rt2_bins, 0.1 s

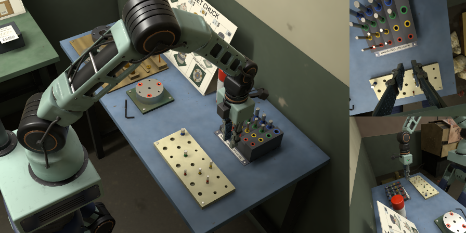R 514 -94 98, 2 1 -100, 0 -100 -1, 22. Base. Camera -52 -704 1080, 35 58 -74, 85 -52 -1

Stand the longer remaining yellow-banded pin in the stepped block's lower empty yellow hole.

0 114 127 124 128 128 128 214 128 128 128
